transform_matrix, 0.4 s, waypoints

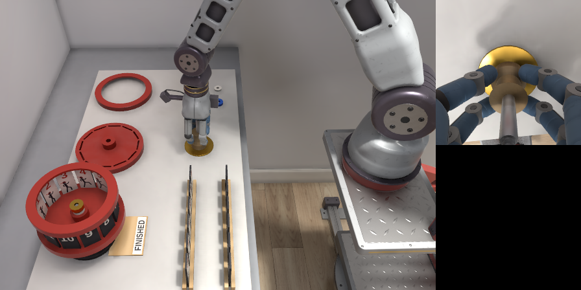R 708 -143 63, 0 0 -100, -13 -99 0, 20, tips 19 -18 147, 18 18 146, -18 18 146, -18 -18 146. Base. Camera 677 619 807, -2 -70 -72, -100 3 0
matrix: 0.992 -0.126 0.002 0.708 -0.126 -0.992 0.002 -0.143 0.002 -0.002 -1.000 0.063; gripper: 0.020; thumb: 0.019 -0.018 0.147; index: 0.018 0.018 0.146; middle: -0.018 0.018 0.146; ring: -0.018 -0.018 0.146
base: 0.000 0.000 0.000

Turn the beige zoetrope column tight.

matrix: 0.766 0.643 0.001 0.708 0.643 -0.766 0.002 -0.144 0.002 -0.001 -1.000 0.062; gripper: 0.021; index: 0.018 0.019 0.147; middle: -0.018 0.019 0.146
